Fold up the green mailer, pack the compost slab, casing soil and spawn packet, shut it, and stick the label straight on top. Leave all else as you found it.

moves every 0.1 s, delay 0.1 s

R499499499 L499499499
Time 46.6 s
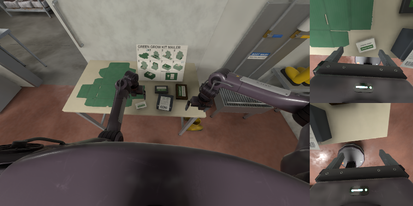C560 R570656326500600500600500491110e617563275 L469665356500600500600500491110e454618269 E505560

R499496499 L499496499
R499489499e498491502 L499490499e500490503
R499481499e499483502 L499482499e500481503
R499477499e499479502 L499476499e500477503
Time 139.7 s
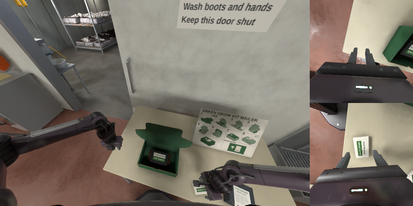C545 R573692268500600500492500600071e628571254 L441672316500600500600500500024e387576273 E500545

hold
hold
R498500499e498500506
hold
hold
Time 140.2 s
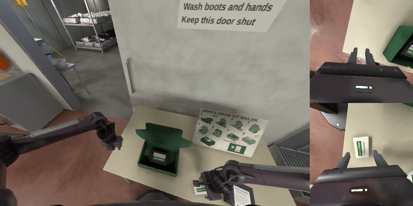C545 R572692268500600500492500600071e628571255 L441672316500600500600500500024e387576274 E500545

hold
hold
R498507500
R496515501
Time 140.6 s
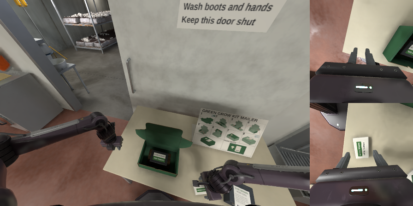C545 R572693268500600500492500600071e628571256 L441672316500600500600500500024e387576273 E500545

R497518501
R499517500500500500497
R500515499
R500512499
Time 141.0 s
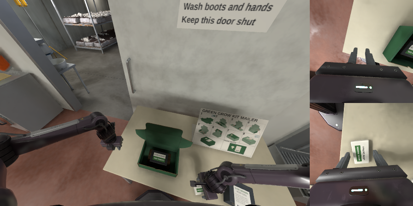C545 R571701268500600500492500600071e625575259 L441672316500600500600500500024e387576273 E500545

R500507499
R500502499
R500500499500500500497
hold
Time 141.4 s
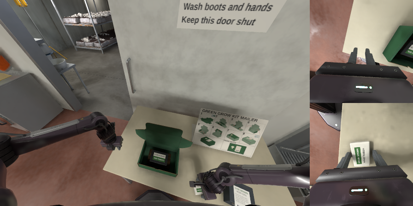C545 R571703268500600500492500600068e624578261 L441672316500600500600500500024e387576273 E500545

R500499499501500500497
hold
R500500499500500500497
hold
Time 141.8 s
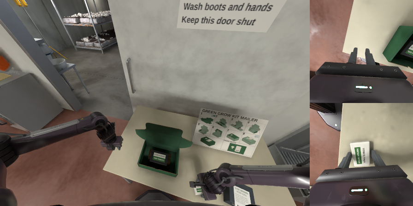C545 R571703268500600500492500600059e624578260 L441672316500600500600500500024e387576273 E500545

R500499500500500500497
R500499499
R500499499500500500515
hold
hold
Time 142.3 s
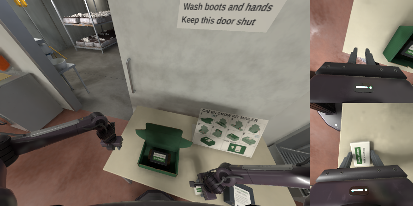C545 R571703268500600500492500600056e624578260 L441672316500600500600500500024e387576273 E500545

hold
hold
hold
R500494499
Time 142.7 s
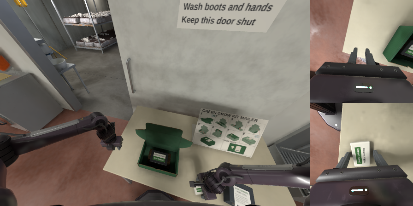C545 R571703268500600500492500600071e624577260 L441672316500600500600500500024e387576273 E500545

R499484499
R498477499
R498475498
R499481499
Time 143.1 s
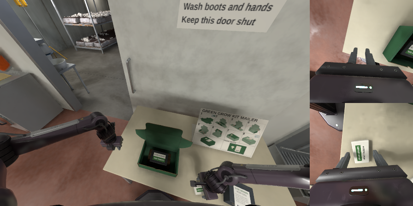C545 R571697268500600500492500600071e626574258 L441672316500600500600500500024e387576273 E500545

R500491499
hold
hold
R500508499
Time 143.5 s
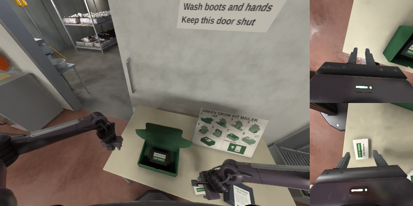C545 R571692268500600500492500600071e628572256 L441672316500600500600500500024e387576274 E500545

R500515499e494508510
R500518499e493509512
R500517499500500500497
R500516498
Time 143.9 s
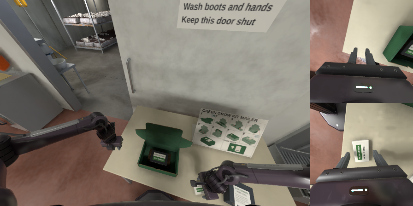C545 R571698269500600500492500600071e626574259 L441672316500600500600500500024e387576273 E500545

R500513498
R500507499501500500497
R500501499500500500497
hold
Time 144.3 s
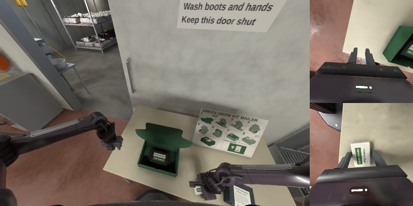C545 R571703268500600500492500600068e624578261 L441672316500600500600500500024e387576273 E500545

R500499500500500500497
hold
R500500499501500500497
hold
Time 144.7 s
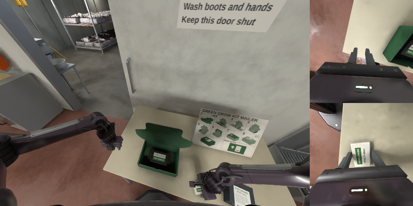C545 R571703268500600500492500600062e624578261 L441672316500600500600500500024e387576273 E500545

R500500499500500500497
hold
R500499500500500500497
R500499499
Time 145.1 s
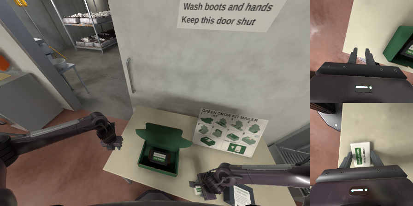C545 R571703268500600500492500600056e624578261 L441672316500600500600500500024e387576273 E500545

R500497499500500500497
R500485499
R499471500
R491462504500502500500
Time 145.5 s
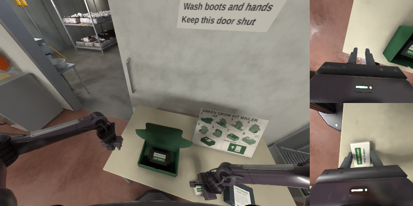C545 R571701268500600500492500600054e625576260 L441672316500600500600500500024e387576273 E500545

R482459511500503500500
R472463520500505499500e492497523
R463470526500506499500e482505538
R458479529500507500500e473510544
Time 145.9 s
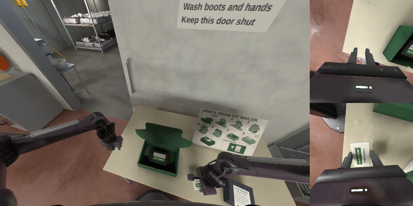C545 R564684274500600500496500600054e626571262 L441672316500600500600500500024e387576274 E500545

R456486529500507500500
R454492529500507500500
R452498529500507500500
R452501529500507500500
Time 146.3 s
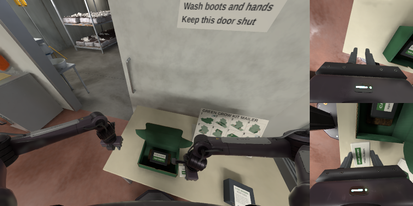C545 R545677286500600500507500600054e613576279 L441672316500600500600500500024e387576273 E500545

R451501529500507500500e452510532
R452501529500507500500e451507528
R453500529500507500500
R461500524500506500500
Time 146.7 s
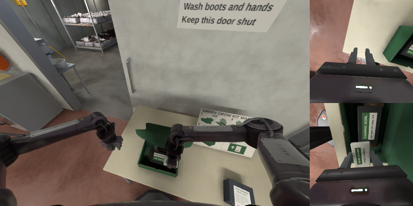C545 R524678300500600500517500598054e592581294 L441672316500600500600500500024e387576273 E500545

R470500517500504500500
R485500508501502501500
R496499502501501501500
hold
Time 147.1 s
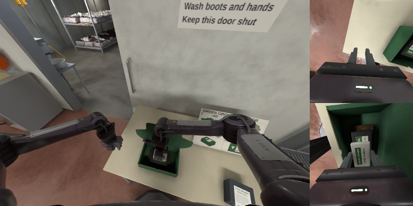C545 R511678308501600499524501597054e579583298 L441672316500600500600500500024e388576273 E500545

hold
hold
hold
R502500499
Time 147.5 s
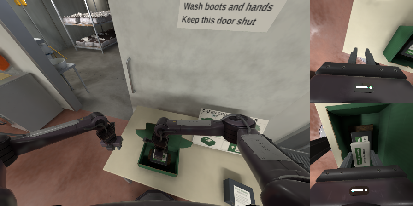C545 R510678308500600500524500597054e579584298 L441672316500600500600500500024e387576273 E500545

hold
hold
R502499499
hold
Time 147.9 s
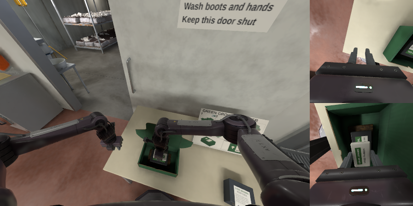C545 R511678308500600500524500597054e579584298 L441672316500600500600500500024e387576273 E500545

hold
R499507501
R498516502
R499523501
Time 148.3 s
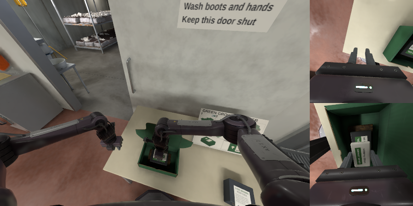C545 R511680309500600500524500597054e579584298 L441672316500600500600500500024e387576273 E500545

R499526500
R500523500
R501517499500500500516
R501509499
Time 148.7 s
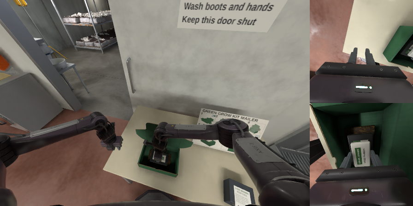C545 R510690309500600500524500597054e576589296 L441672316500600500600500500024e387576273 E500545

hold
hold
hold
hold
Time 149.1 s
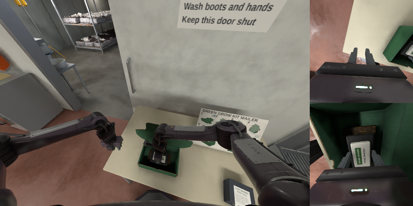C545 R510693310500600500524500597069e575590296 L441672316500600500600500500024e387576273 E500545

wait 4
R501499499
hold
hold
R501488499
R501476498e505488505
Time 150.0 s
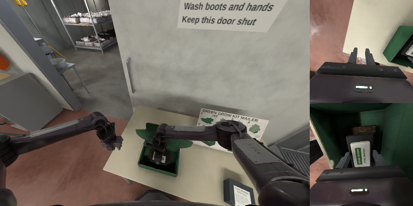C545 R510693309500600500524500597070e575590296 L441672316500600500600500500024e387576273 E500545

R500467497e506484507
R500466496
R501477497
R501492498
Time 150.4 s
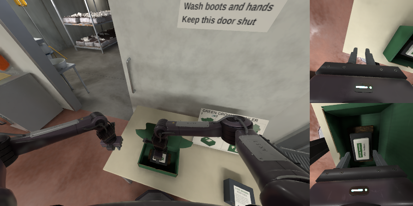C545 R510682309500600500524500597070e578584298 L441672316500600500600500500024e387576273 E500545

hold
hold
hold
B499501499
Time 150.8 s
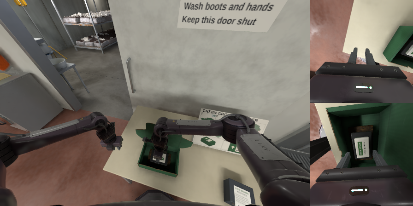C545 R510678308500600500524500597070e578583298 L441672316500600500600500500024e387576273 E500545

B492505490
B481514473
B469523456
B461530446
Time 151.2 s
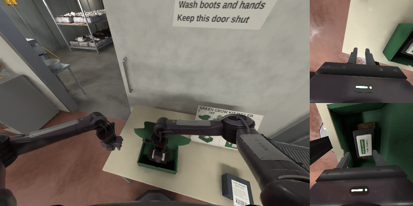C545 R509679307500600499524501597070e577583299 L440672314500600500600500500024e386575270 E500545

B459531445
B463528450
B472520462
B486510479
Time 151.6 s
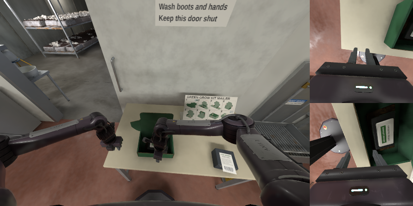C545 R510678309500600500524500597070e579584304 L441672317500600501600500500024e388576275 E500545

hold
hold
hold
hold
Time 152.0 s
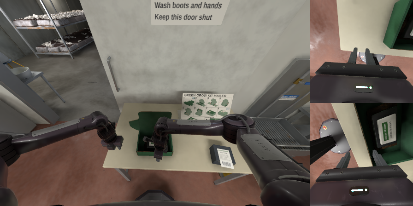C545 R510679309500600499524501597070e578583297 L441672316500600500600500500024e388576273 E500545

hold
hold
hold
hold
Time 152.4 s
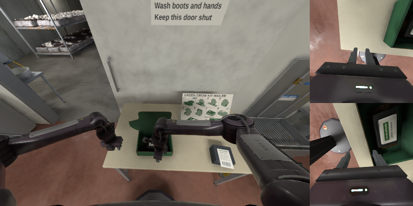C545 R510678309500600500524500597070e579584299 L441672316500600500600500500024e387576274 E500545

hold
R503499501500500501462 L502498501500501500508
R511493506501499503500 L504494505501508500500
R522487514501497506500 L508489513502517499500
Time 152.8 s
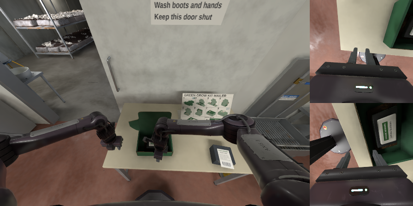C545 R510678308500600499524501597070e579583298 L441672316500600500600500499024e387576273 E500545

R533482522501496510500 L512485521502525498500
R540478527501496513500 L515482526502531498500
R543477530502495513500 L516480529502533498500
R543477530502495513500 L515480529502533498500
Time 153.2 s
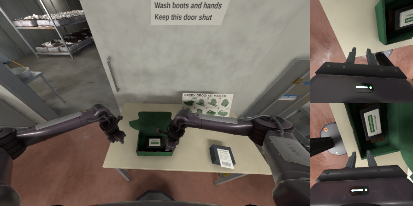C545 R525670320484599501518502598032e598577292 L446665327504600502591497458032e390574278 E500545

R541476529502495513500 L513481528502533498500
R541476529502495513500 L513481527503533498500e516488520
R541476529502496513500 L514480528503533498500
R540477531502496513500 L514480528503533498500
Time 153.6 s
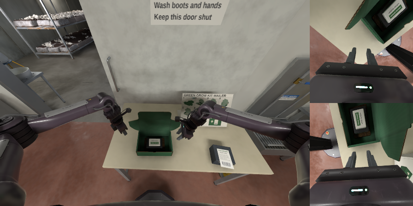C545 R543660333465594502510502599032e614570280 L452657339508600503559497419032e396570286 E500545

R533480533501495513500e501491501 L514481528502533498500e522484521
R524484535501495512500e491494513 L514482527502533498500e525475523
R508491535502496510500e482500521 L511484524502528498500e523475520
R496496530501497508500 L507487518502521498500e520484515
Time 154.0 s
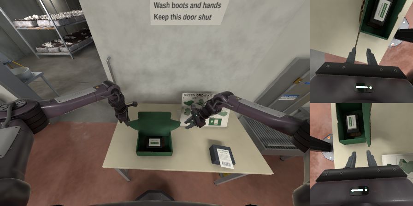C545 R556652348447585501503501600032e616566279 L458649352512599500514499401032e404562294 E500545

R494499516 L503493508501511499500
R496499504501500501500 L500497501
L499499497
L500499497501500500500
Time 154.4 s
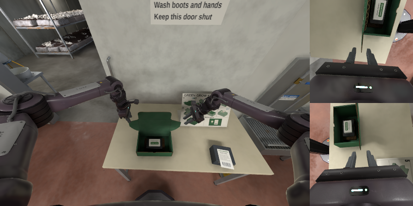C545 R555652355443582501501500600032e611567284 L460647355513599499500499400032e409558297 E500545

hold
R500500499
hold
hold
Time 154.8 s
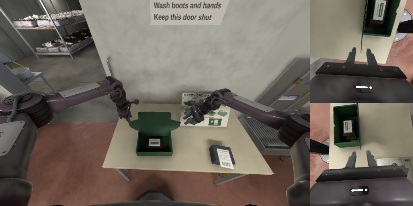C545 R555652355443582501501500600032e611567284 L460647356513599500499500400032e409558297 E500545

R498499498 L499499498
R497499497 L498499497
hold
hold
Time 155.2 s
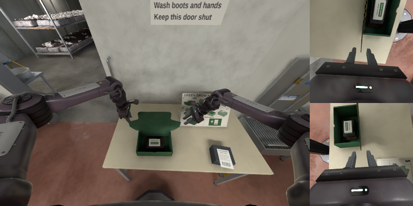C545 R554652354443582501501500600032e611567284 L460647355513599500499500400032e409558297 E500545

hold
R490513498 L501513498
R480526498 L503526497
R479527498 L503527497
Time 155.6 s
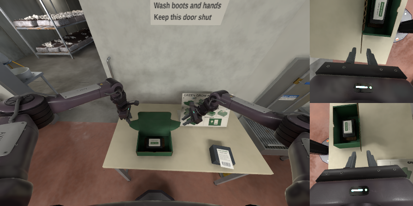C545 R553654355443582501501500600032e610568285 L460649355513599500499500400032e409559298 E500545

R484519498500500500495 L502520498500500500495
R492510497 L501510498
R497502498500500500495 L500502498500500500495
R500499498 L500498498500500500495
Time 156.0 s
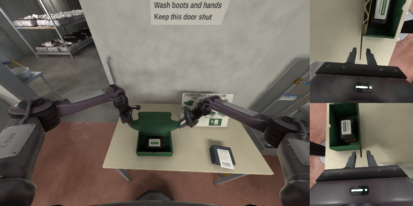C545 R546663354443582500501500600030e606573287 L461658355513599500499500400027e412563298 E500545

R500499498500500500495 L500499498500500500495
hold
L499499499501500500495
L499499499
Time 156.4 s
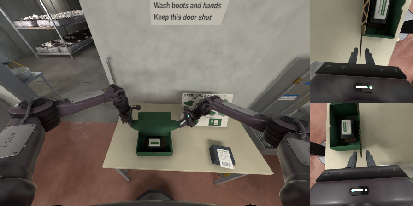C545 R546663354443582500501500600027e605573287 L461658355513599499499500400018e411563298 E500545

L499499499500500499495
R500499498500500500495
L500499498500500500496
R500499499500500500495
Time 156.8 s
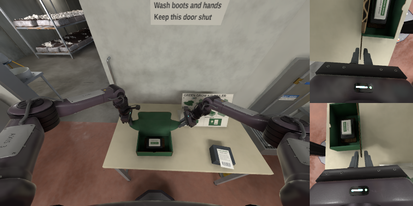C545 R546663354443582500501500600017e605573287 L461658355514599500499500400008e411564298 E500545

L500499499500500500497
R499499498501500500496
R499499498 L499499498500500500497
R500499498500500500497
